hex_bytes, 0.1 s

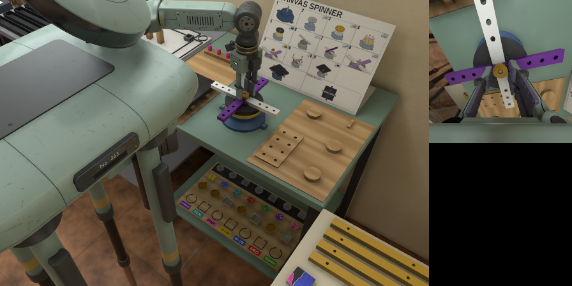R 86 730 954, 0 100 0, 78 0 63, 31. Base. Camera 836, -1 71 70, 100 1 0

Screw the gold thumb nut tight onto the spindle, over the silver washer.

800800800800800800D98800800800
